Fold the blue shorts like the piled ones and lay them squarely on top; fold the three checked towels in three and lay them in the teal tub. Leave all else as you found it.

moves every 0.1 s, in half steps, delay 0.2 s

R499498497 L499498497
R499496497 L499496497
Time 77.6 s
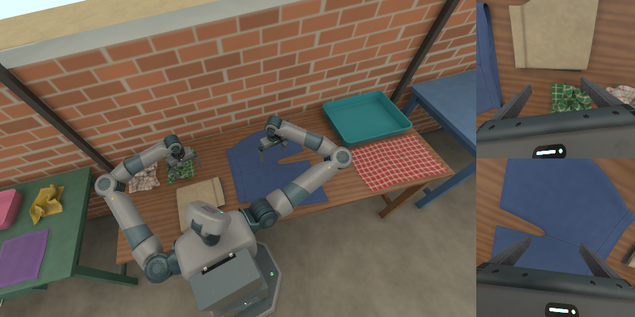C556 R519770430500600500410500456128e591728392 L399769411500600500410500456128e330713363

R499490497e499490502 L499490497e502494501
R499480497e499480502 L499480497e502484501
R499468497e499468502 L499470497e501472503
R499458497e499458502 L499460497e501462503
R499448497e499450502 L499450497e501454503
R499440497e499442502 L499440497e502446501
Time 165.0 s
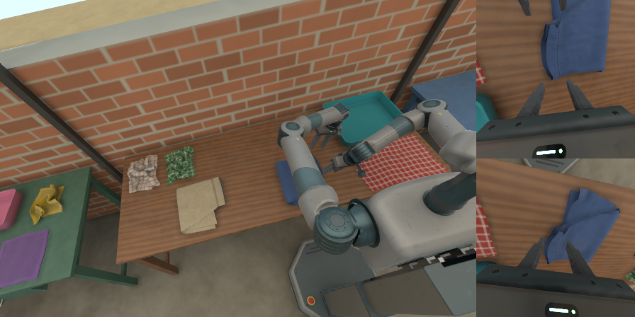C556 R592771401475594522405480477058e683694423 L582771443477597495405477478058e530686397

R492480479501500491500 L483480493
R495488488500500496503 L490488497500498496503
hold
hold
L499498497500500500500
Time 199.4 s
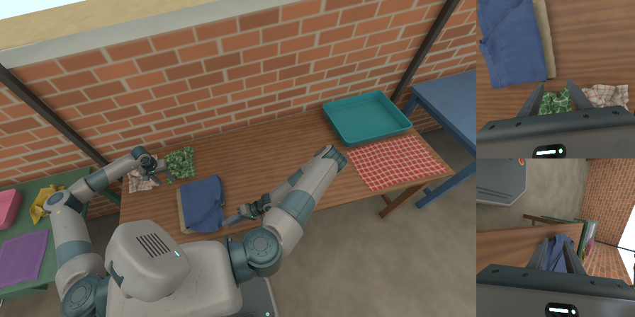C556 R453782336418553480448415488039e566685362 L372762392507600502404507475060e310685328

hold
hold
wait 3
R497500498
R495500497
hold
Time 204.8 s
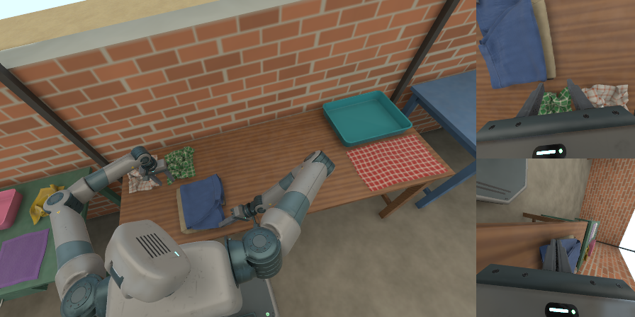C556 R444792339418553481448415487003e558696365 L372762392507600502404507475060e310685328

hold
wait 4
R498496496500500500512
R498490496500500500519
R516480500
R536468505500500500504
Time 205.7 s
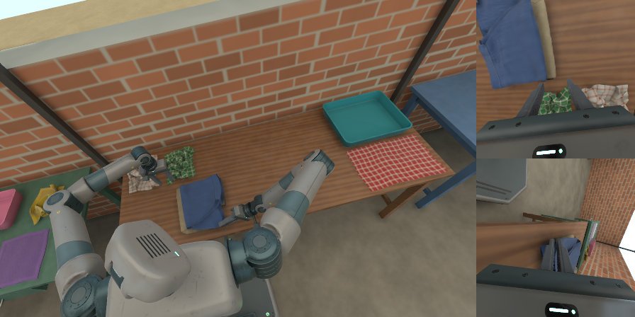C556 R444791339418553480448415487022e558695365 L372762392507600502404507474060e310685328

R552458510501500494500
R552450510505502487503
R541446510507504476500
R528444507511504469504e579490433
R519444507511504465500e564506438
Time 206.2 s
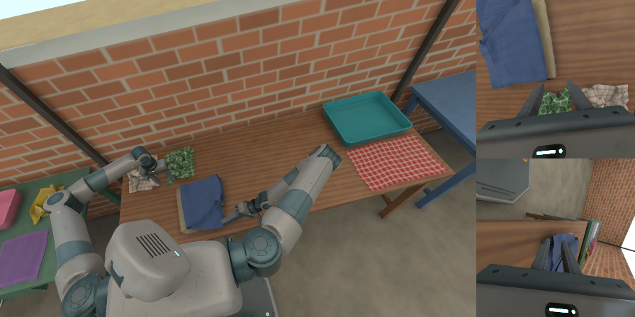C556 R453783342422560483441420486033e566685362 L372763392507600502404507475060e310685328

R512444512514504462503e538504464
R506444517514504462500e506496494
R500444519516504461500e482486522
R495442520516504461500e456476546
R489442522516504461503e436468564
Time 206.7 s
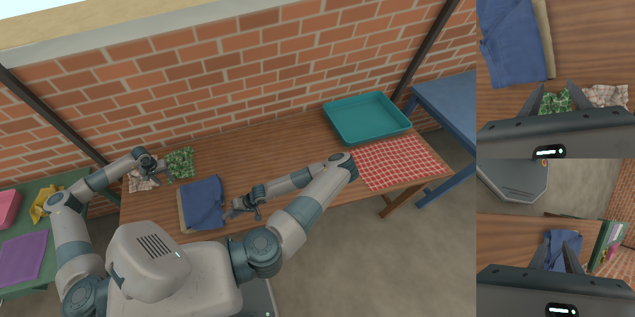C556 R455773344438578490424437482036e574684355 L372762392507600502404507474060e311685328

R480440525516504461500e414458582
R472442528516502461500e389448593
R462442533518502462500e368440596
R453442540518502462503e349426594
R446442545516502461500
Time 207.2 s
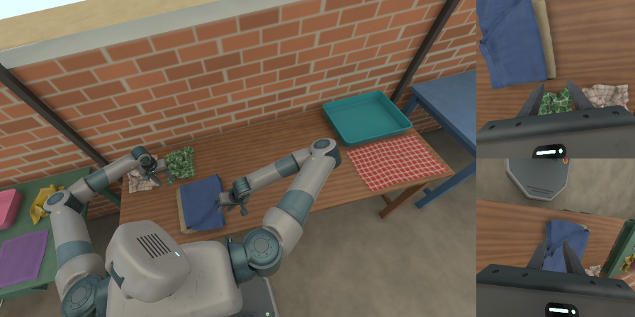C556 R451761350461592501410462478039e556676370 L372762392507600502404507475060e311685328

R438440549515502463500
R434442549515502463500
R433444546515502467500
R440452539512502472500
R452462530511502478503
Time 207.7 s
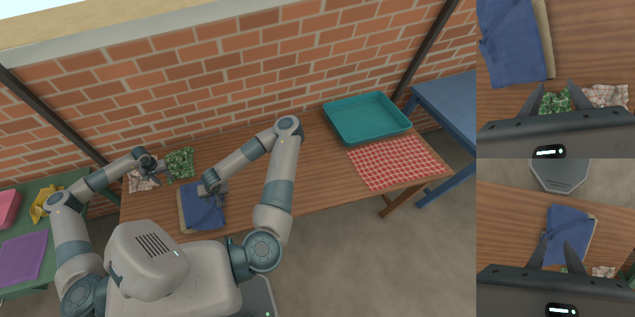C556 R437749361488598513403492476042e523660384 L372763392507600502404507475060e311685328

R471476518506500485500
R486488508504500493500
hold
hold
hold
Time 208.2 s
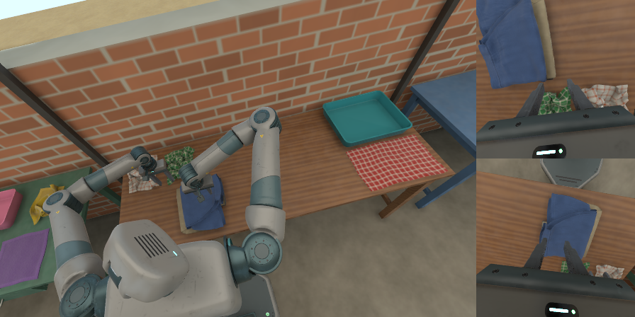C556 R432745364496598517403500477045e508653385 L372762392507600502404507475060e310685328

hold
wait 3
R503498499
R504498500
hold
hold
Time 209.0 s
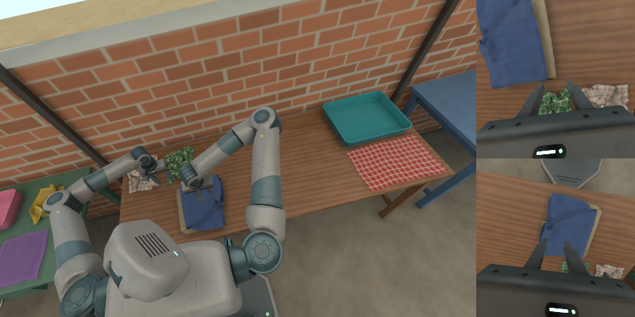C556 R432745364496598517403500477045e509653385 L372762392507600502404507474060e310685328

hold
hold
R491502511 L493496500
R479504527 L483496501502500501497
R464510549 L472494504504500500500
R453516563502500501497e473510503 L462494505506500501497
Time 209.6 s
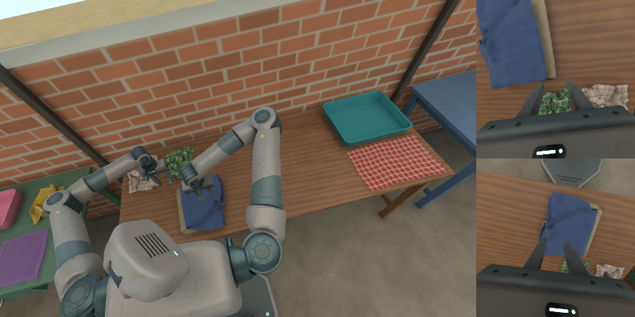C556 R431745367496598517403500477045e509654385 L371762392507600502404507475057e310685328

R444522574 L456494507508500502500
R440526581 L454494507510502503500e477492480
R438530584503500502500 L455494508510502503500
R441536584 L457494509510502503496
R443542580504500500500 L460496509508502502500
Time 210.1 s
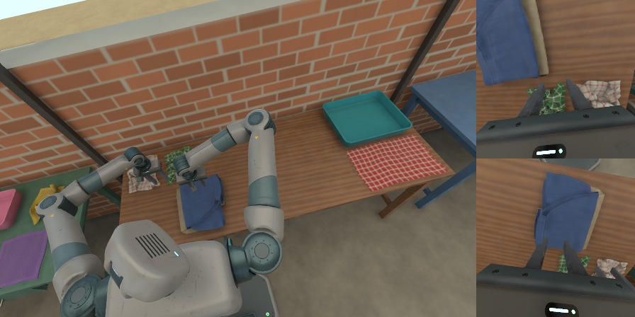C556 R419751382496598517403500477042e502657386 L362762394505600508403507476052e305684324

R446544580504500500500 L463496508509500501500
R448546576 L467496508509500501500
R451548575503500502497 L470498508508500502497
R453552572503500502500 L473498510508500502500
R455556569503500502497 L476502509509500501500
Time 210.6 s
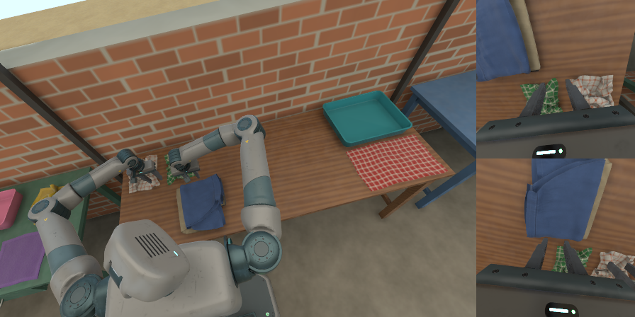C556 R409759397497598519403501477042e492664386 L355761396504599513403507476049e301683319

R459562566 L478508510
R460568564 L478514510507500500497
R463576562 L481520509507500500500
R466582561 L483524509507500500500
R470584554 L488528509507500500500
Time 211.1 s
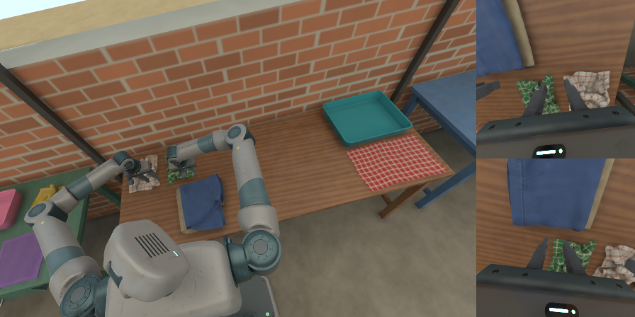C556 R400772411496598519403501477039e481675385 L350763398504598518403508477046e299684316

R473580549 L489528510505500499500
R479570539 L491526507505500499500
R484554530 L495518504
R493534517 L499510502
hold
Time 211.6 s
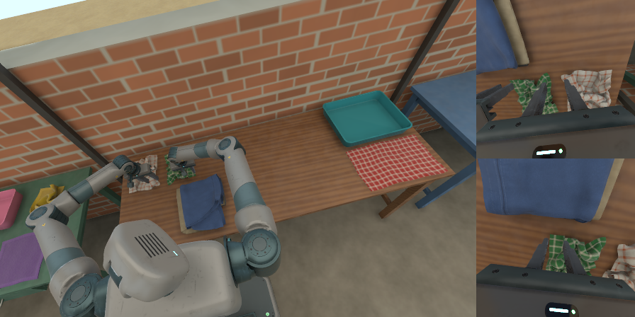C556 R394788421496598519403501477039e471688381 L347769400505597522403510477046e299688314

R500504500
hold
R501498498
hold
hold
hold
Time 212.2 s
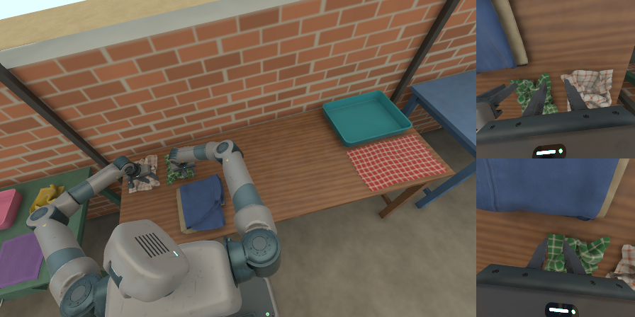C556 R393790422496598520403501477039e470690380 L347770401505597522403510477046e299688314

R504496498
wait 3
R503502499497500501500
R503508502495500501497
R505516503489500503500
R505522503485500502500
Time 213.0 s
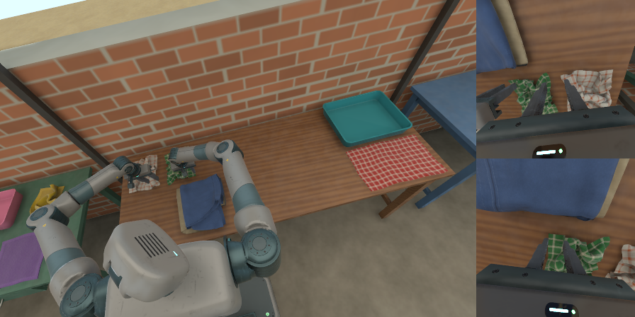C556 R393790422496598520403500477037e470690380 L347770401505597522403510477046e299688314

R505528503485500502500
R503530499487500502500
R504532498
R504528498
R504524498
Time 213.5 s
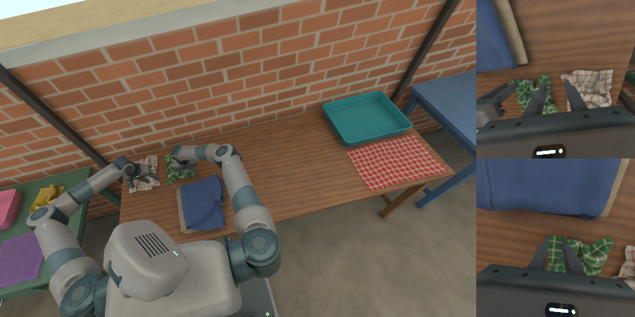C556 R394796423495599510403497477036e467696378 L347770401505597522403510477046e299688314

R502518497
R501510498
hold
hold
hold
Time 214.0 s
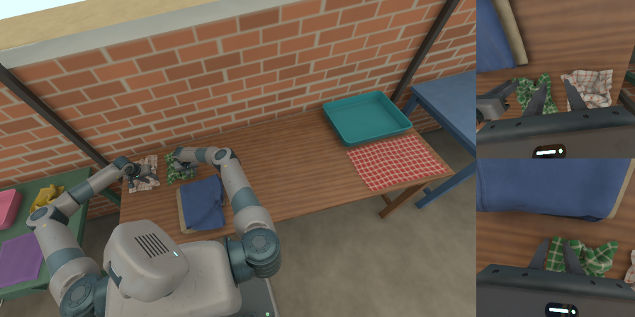C556 R394799423495599510403497477036e466698377 L347770400505597523403510477046e299688315

R503506499500500500494
hold
R504504498
hold
R504504498500500500495
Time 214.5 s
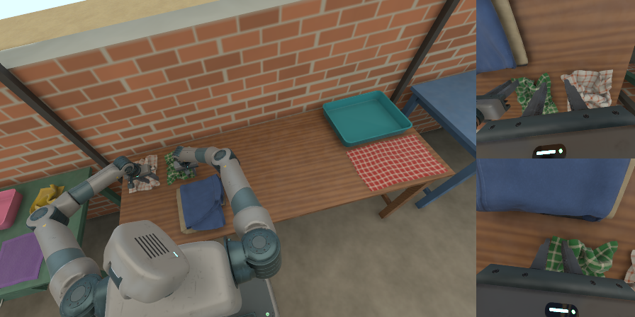C556 R394799423495599509403497477030e465699376 L347770400505597522403510477046e299688315

hold
R505504499500500500492
hold
R504506498503500499495
hold
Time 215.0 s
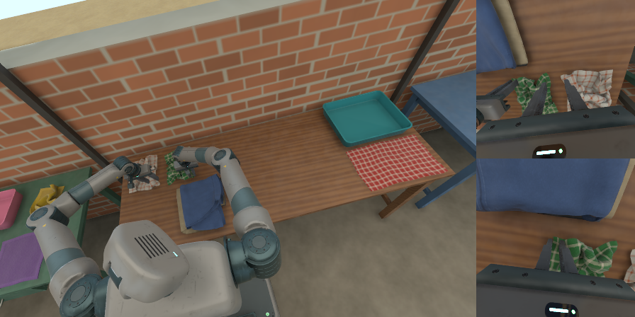C556 R394799423494599509403496477018e465699377 L347770400505597522403510477046e299688315

R504506498501500498494
R504506498500500500500
R504506498
hold
hold
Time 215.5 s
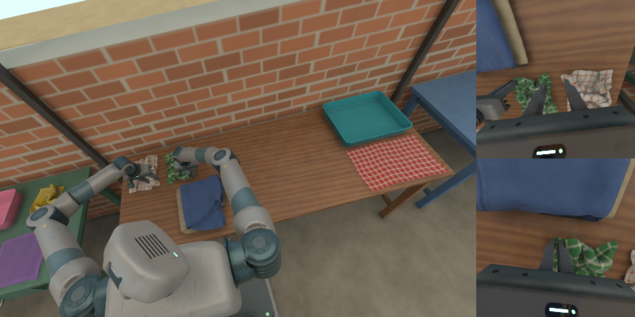C556 R394799423494599509403497477009e465698377 L347770400505597522403510477046e299688315

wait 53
R508500498501500503500 L506504501500504500500
R512494500500500507500 L510510506499508502500
R519486500500500512500 L519520511498514503500
R522478502500500516495 L524526514496518507500
R527472502500500519500 L530532516496524507500
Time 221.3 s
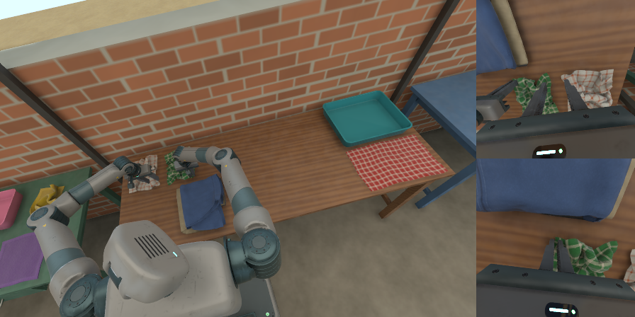C556 R394799423492599509403495477008e469698378 L347771401506597522403510480046e300689316

R527472502501500522500 L530536516495526509500
R523476500501500517500 L529536515496524507500
R516484500500500512500 L519524511
hold
hold
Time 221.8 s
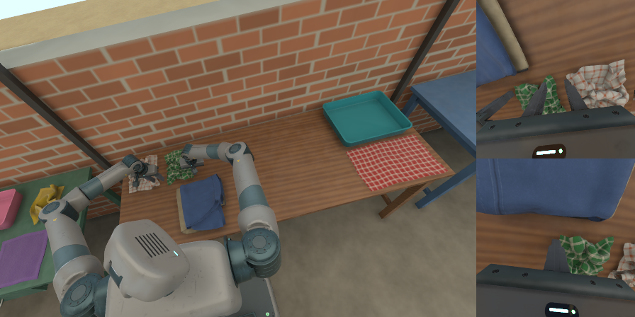C556 R399794424480597510404482477000e484696382 L353779405504598518400505496046e306692322

hold
R501494498498506499507 L499496497
R503492499497514501510 L499496497
R502488501493524500500 L498494496
R501486503492534502508 L496494495
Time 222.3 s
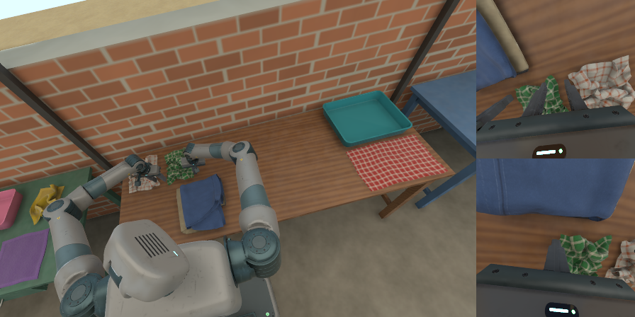C556 R399794424479597509404482478010e484695382 L353779405504598518400505497046e307692323

R500482504490540501500 L492492493
R499482502488544500508 L492492493
R499482502488546500500 L492492493
R499484502487546499508 L494492494
R498486503488546500500 L493494496
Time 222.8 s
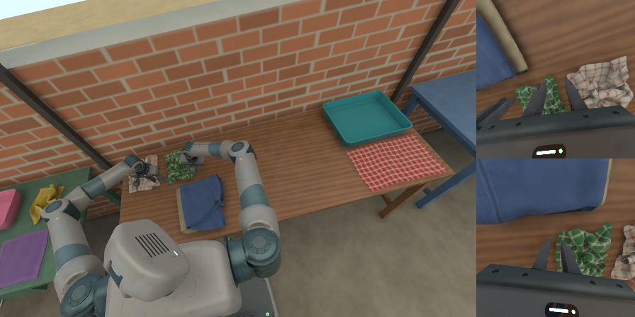C556 R399791425481598508402480504026e483694382 L352778404504598518400505497046e305691322

R498488503487546502503 L493494496
R499492502488548500500
R499496502488548500503 L496496495
R499498502488548500500 L498496496
R497498501490546501500 L496496495
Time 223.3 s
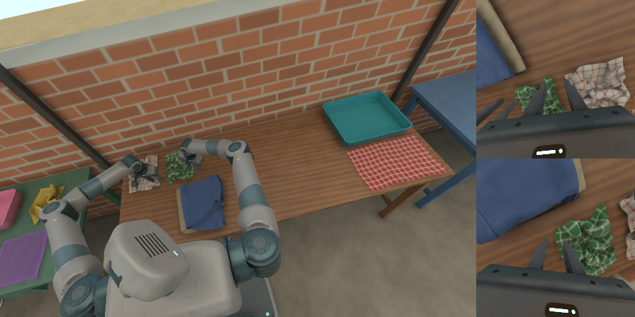C556 R398789426483598505409482537040e479694382 L350777404504598518400505497046e304691321

R497498501491548499500
R497498501491548499505 L498496496
R497498501489548498500
R497498501489546498503 L498496496
R496498500491546499500
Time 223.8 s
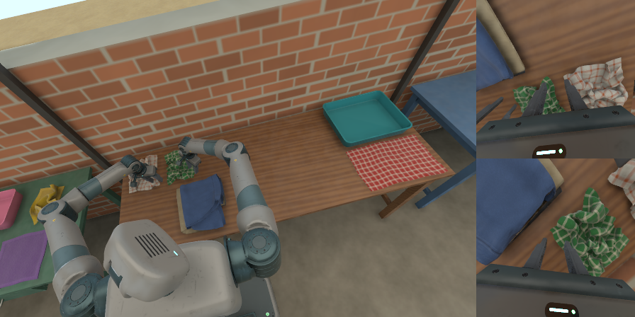C556 R397789426485599503429487569045e476694381 L349777403504598518400505497046e304691320

R496498500491546499500 L498496496
R496500500491548499500
R496500500490548501505 L498498496
R497500498490548501500
R498500499491548499503 L500498496
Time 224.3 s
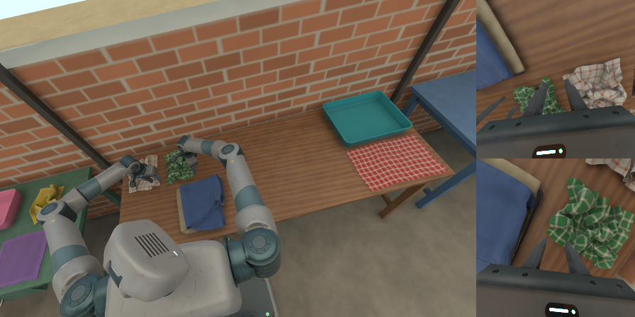C556 R396790427486599501455493589053e471695379 L348777403504598518400505497046e303690319

R498500499489548498500 L500496496
R497500498489546498500
R497500498491544499500
R498504496493540500500 L501498498
R499518497496528500500
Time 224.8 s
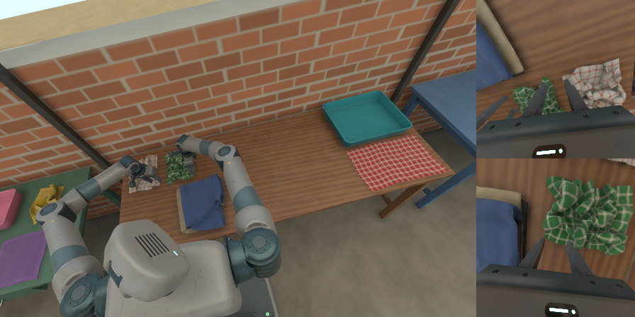C556 R395790427487599498484500599056e467696378 L348777403504598518400505497046e303690319

R499532497497514501503
R498540496
R500540496
R502534497
R504526498
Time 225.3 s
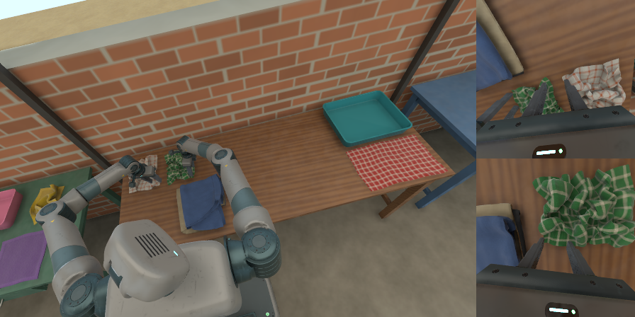C556 R394796427487599497499503600059e463701375 L348777403504598518400505497046e303690319

hold
R505506496
hold
hold
hold
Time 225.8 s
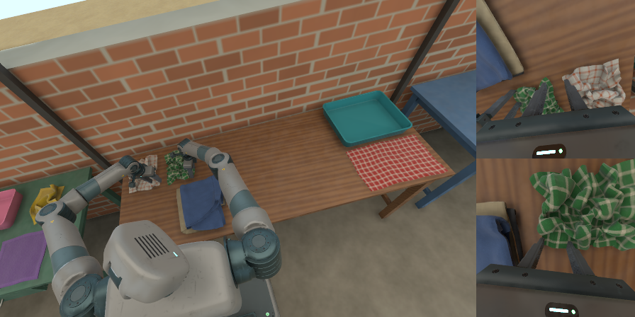C556 R393799427486599498499502600059e461702374 L348777402504598518400505497046e303690319

hold
hold
R505506496498500499497 L500498500
hold
hold
R506506494497500501500
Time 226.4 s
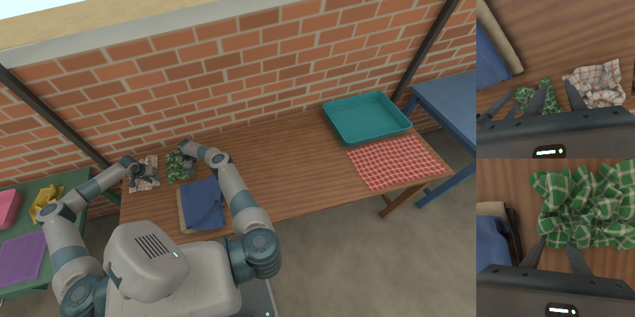C556 R393799427487599498499502600056e461702374 L348777403504598518400505497046e303690319

hold
hold
R507506492497500501503
hold
R506506494
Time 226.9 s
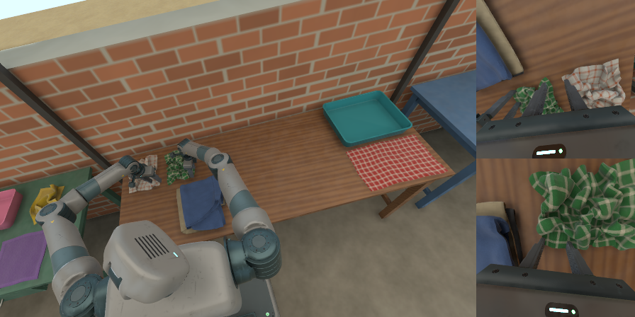C556 R393799427486599498499502600058e461702374 L348777403504598518400505497046e303690319

hold
hold
hold
R506506494498500499495
hold
hold
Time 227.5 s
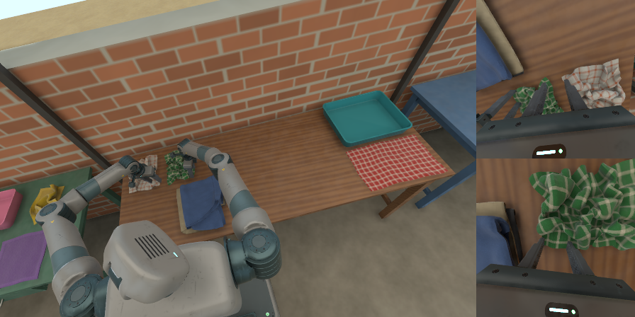C556 R393799427486599498499502600058e461702374 L348777403504598518400505497046e303690319

hold
R505506491497500501493
hold
R505504491497500501496
hold
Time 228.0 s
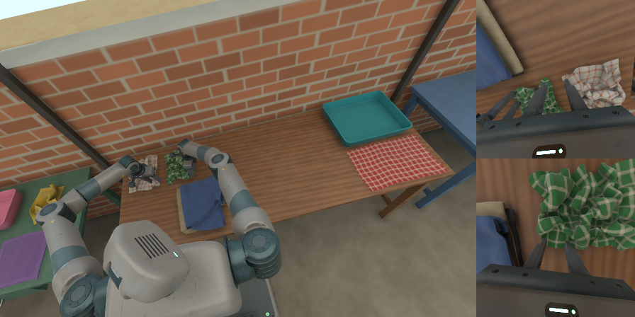C556 R393799428487599498499502600047e461702374 L348777403504598518400505497046e303690319

R505504491497500501494
hold
R505504491497500501496
hold
R505504491498500499494
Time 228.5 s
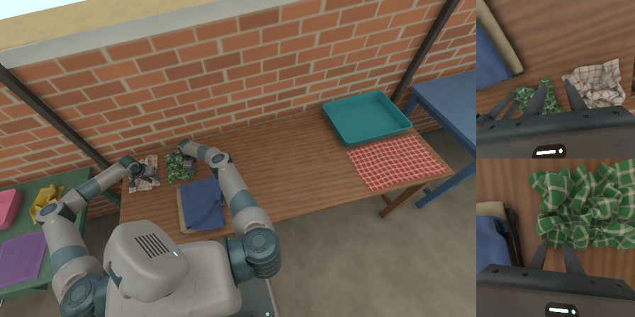C556 R393799428486599498500502600033e461702374 L348777403504598518400505497046e303690319

hold
R505504491498500499496
hold
R505504491497498501494
hold
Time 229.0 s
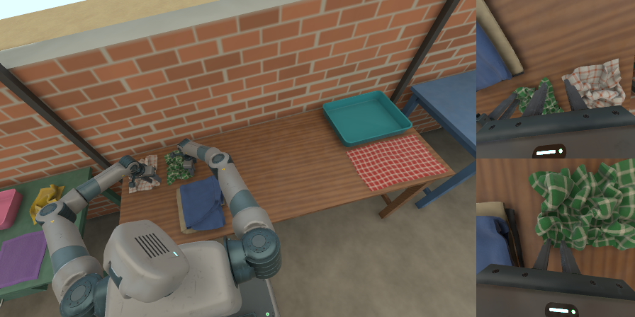C556 R393799428487599498500502600024e461702374 L348777403504598518400505497046e303690319

R505502491497500501495
hold
R504502493498500499496
hold
hold
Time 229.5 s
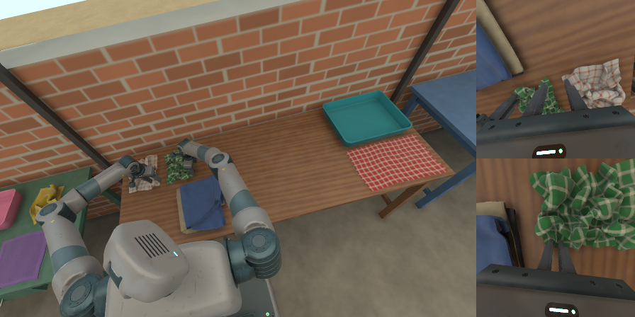C556 R393799427486599497499503600009e461702374 L348777403504598518400505497046e303690319

hold
hold
R504502493500500500495
hold
hold
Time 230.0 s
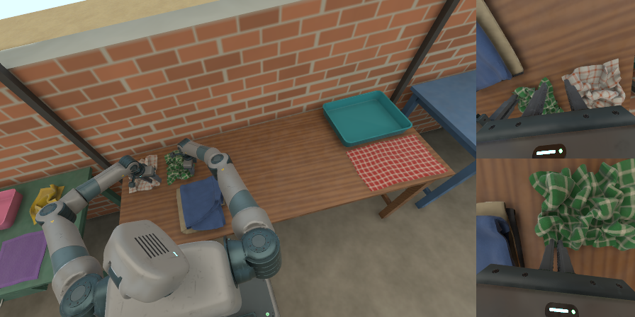C556 R394799427487599497499503600004e460702373 L348777403504598518400505497046e303690319

hold
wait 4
R510496494500498504500 L508500502500502500500
R515490495502496508500 L513502505498502499505
R524480495504492514500 L522508511498504499500
R530470497506490517500 L530512513497506501500
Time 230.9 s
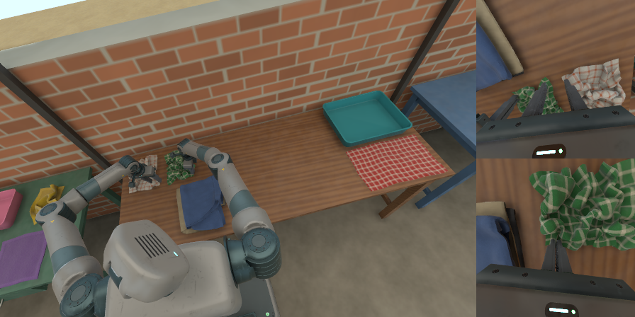C556 R394799427486599497499502600004e464702375 L348777403504598518400505497046e304691320

R533466496506488517500 L535516516497508501500
R534466494508486518500 L534520518498510503503
R532470493506488517500 L533526519498512503500
R532474493507488516500 L531532518499512506500
R529478494505490515500 L529536517499512506500
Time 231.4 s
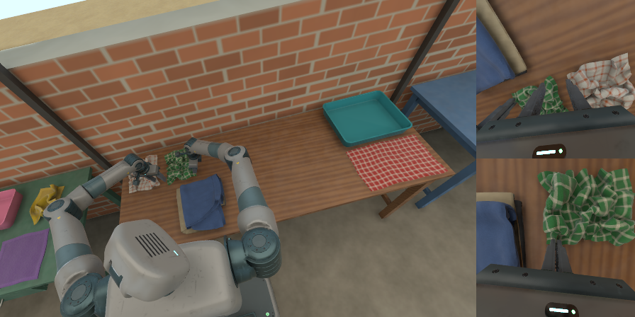C556 R399794427475597500491497600003e484699381 L353780406505599515400504502054e309693325

R526482495506490513500 L526536515499512506500
R522486494505492512500 L521532512500510504500
R516492496504494509500 L515526509500508504503
R511494497501496505500 L510516506
hold
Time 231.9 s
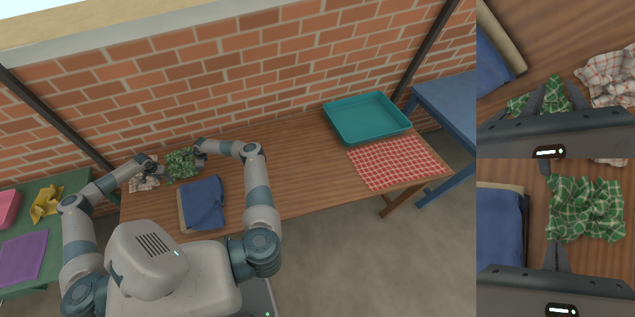C556 R405791426466594502485492598003e497699382 L359788410502599514401501511057e316696330

hold
hold
hold
hold
hold
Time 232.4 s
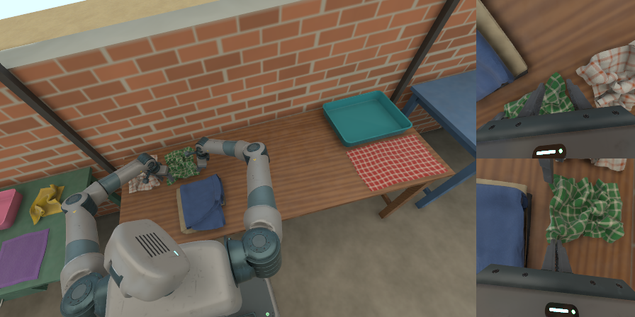C556 R405790426465593502484492598003e498699382 L359789411501599514401500511057e317697331

hold
hold
R499498497 L499498497
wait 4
R502498497 L503502499500502500500
L505508503497506501500
L506516506495510501500
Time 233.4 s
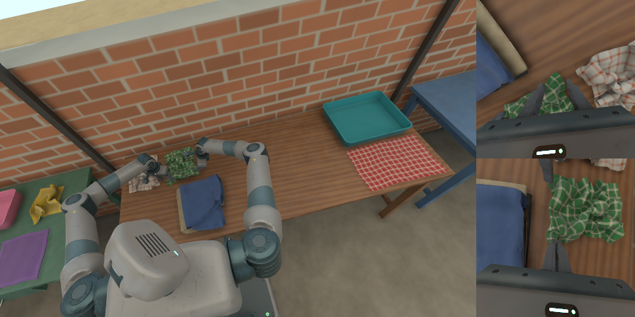C556 R405790426465594502484492598003e498699382 L359790411501599514401500512057e317697331

L507522509493514500500
R501498498 L505528508495514501500
L504532505495514501500
L504534500
L503532499
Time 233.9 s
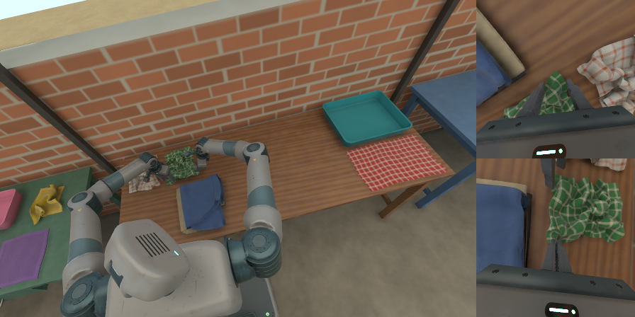C556 R405790426465594502484492598003e498699382 L360794413502600510402500520057e322699333

L501528498
L499520497
L499512497
L501506498500500500497
hold
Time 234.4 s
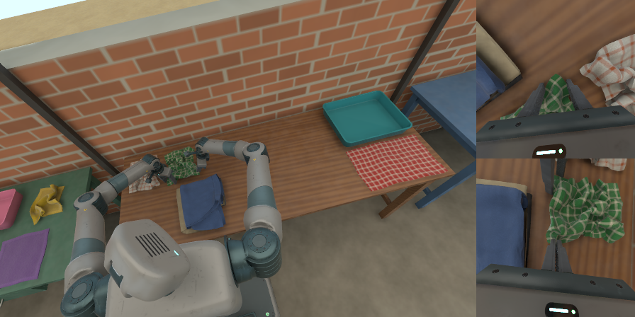C556 R405790426465593502484491598003e498699382 L360800413502600509402500522057e325702334

hold
hold
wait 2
L502504497500500500496
hold
hold
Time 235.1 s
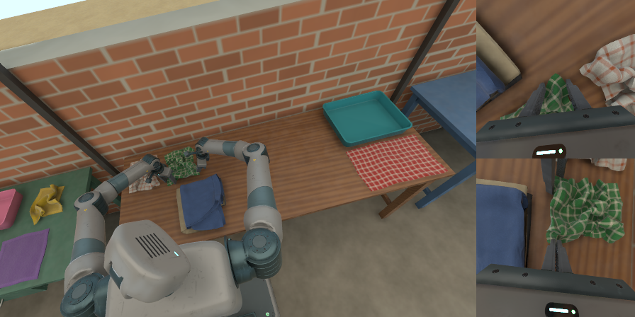C556 R405790426465593502484491598003e498699382 L360800413502600509402500522050e325702334

hold
L500504496500500500495
hold
L500504496500500500495
hold
L500504496500500500495
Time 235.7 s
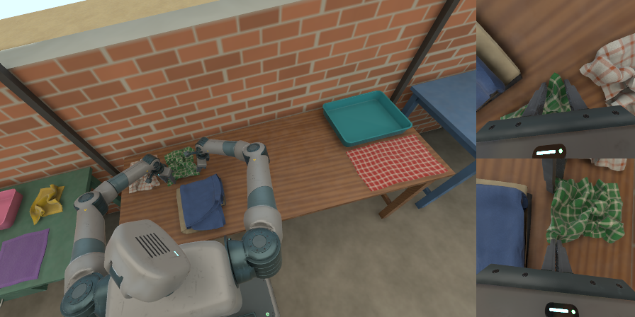C556 R405790426465593502484492598003e498699382 L360800413502600509402500522041e325702334

hold
L500504496498500499496
hold
L500504496498498499494
hold
